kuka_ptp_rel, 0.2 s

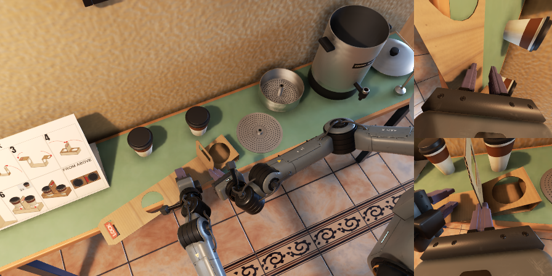R joints 59 -8 -79 72 -29 -90 -64, 587 137 47, 81 -17 -57, -22 -98 -2, 1. L joints 38 45 -43 92 -34 -22 -26, 670 214 29, 72 -39 -57, 50 -27 82, 30. Torso joints 375. Base. Camera 290 495 1177, 31 -35 -88, -76 -65 -1

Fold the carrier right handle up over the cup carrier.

R: PTP_REL {A1 -0.15, A2 -0.75, A3 -1.25, A4 -1.97, A5 -0.13, A6 -0.05, A7 -0.41}
R: GRIP(0.0)
L: PTP_REL {A1 -1.13, A2 1.30, A3 0.59, A4 1.60, A5 0.93, A6 0.41, A7 0.18}
L: GRIP(30.3)
